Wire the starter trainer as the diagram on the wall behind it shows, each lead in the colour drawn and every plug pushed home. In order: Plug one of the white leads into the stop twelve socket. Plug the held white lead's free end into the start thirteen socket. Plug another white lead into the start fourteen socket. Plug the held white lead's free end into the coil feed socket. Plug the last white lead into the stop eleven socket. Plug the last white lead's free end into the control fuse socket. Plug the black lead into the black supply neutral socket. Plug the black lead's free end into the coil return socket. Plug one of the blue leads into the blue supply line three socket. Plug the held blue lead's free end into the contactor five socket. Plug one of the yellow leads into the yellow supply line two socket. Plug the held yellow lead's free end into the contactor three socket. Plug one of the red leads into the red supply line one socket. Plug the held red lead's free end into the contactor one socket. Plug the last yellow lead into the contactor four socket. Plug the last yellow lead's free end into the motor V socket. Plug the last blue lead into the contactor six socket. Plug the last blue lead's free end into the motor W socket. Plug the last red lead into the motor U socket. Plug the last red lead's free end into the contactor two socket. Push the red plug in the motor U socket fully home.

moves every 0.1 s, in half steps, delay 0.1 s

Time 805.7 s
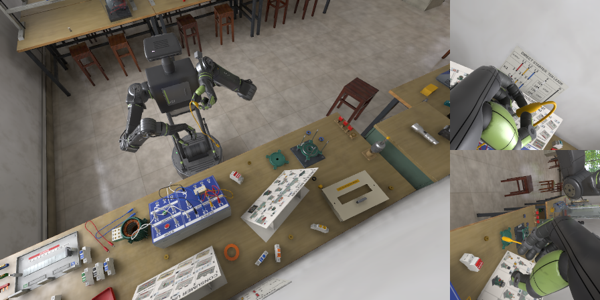C560 R441719388549581468555500583025t515527624i521567626m504567626r488568621l472570610e357729395 L462656387444524420418500557000t518464606i519444607m506455563r490457556l478458551e517700457

B507446515
B507449514
B506452513
B505455512
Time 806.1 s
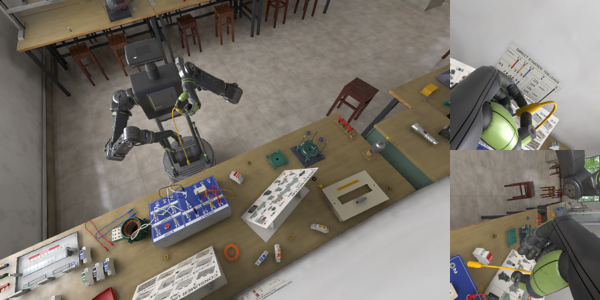C560 R426719379550581470552500586025t515527624i521567626m504567626r488568621l472570610e341729383 L447656379448524418416500554000t518464606i519444607m506455563r490457556l478459551e499700452

B505459511
B505463510
B504467509
B504471508
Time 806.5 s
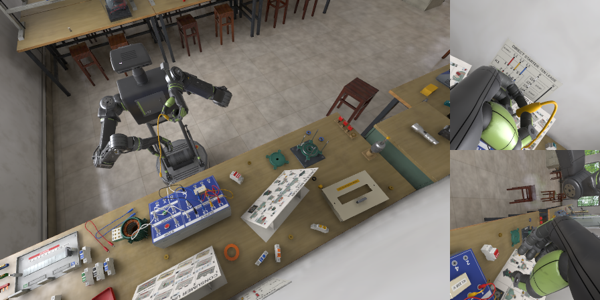C560 R415719372551581471549500587025t515527624i521567626m504567626r488568621l472570610e330729373 L436656373450524417414500551000t518464606i519444607m506455563r490457556l478459551e486700447

B503475507
B503479505
B502483504
B501488503
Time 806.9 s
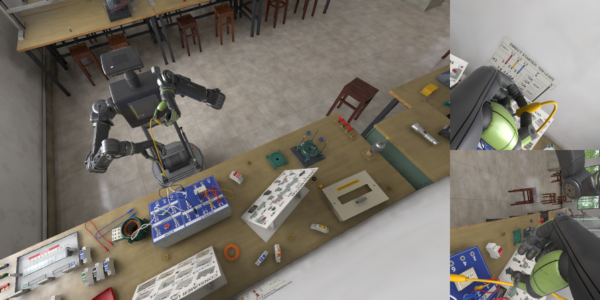C560 R409719368552581472548500588025t515527624i521567626m504567626r488568621l472570610e324729367 L430656369452524416413500550000t518464606i519444607m506455563r490457556l478459551e479700444

B501492502
hold
hold
hold
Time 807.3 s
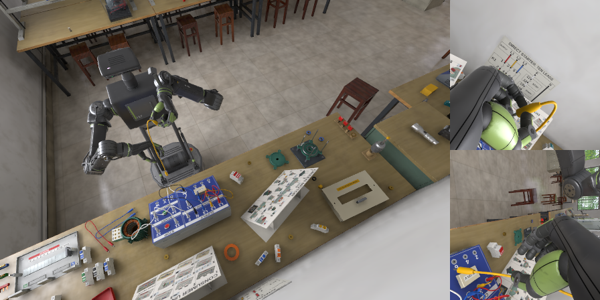C560 R407719367552581472547500588025t515527624i521567626m504567626r488568621l472570610e323729366 L428656368452524416413500549000t518464606i519444607m506455563r490457556l478458551e477700443

hold
hold
hold
hold
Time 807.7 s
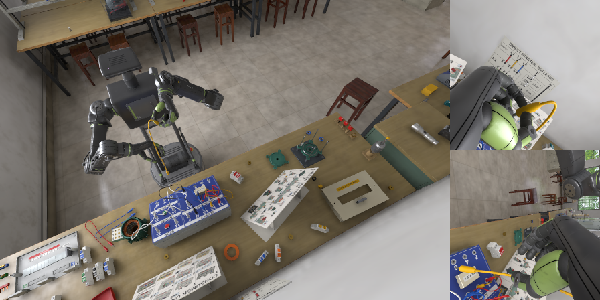C560 R408719367552581472547500588025t515527624i521567626m504567626r488568621l472570610e323729366 L429656368452524416413500549000t518464606i519444607m506455563r490457556l478458551e477700443

hold
Lt501491496i502511493
hold
hold
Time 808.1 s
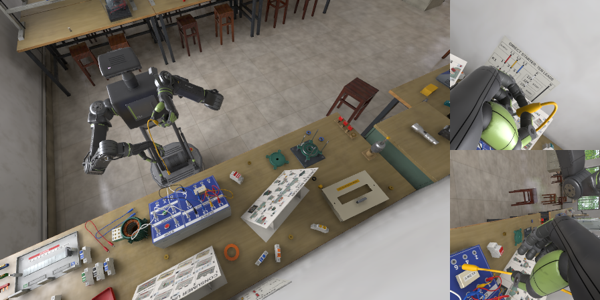C560 R408719367552581472547500588025t515527624i521567626m504567626r488568621l472570610e323729366 L429656368452524416413500549000t518464606i521444607m506455563r490457556l478458551e477700443

hold
hold
hold
hold
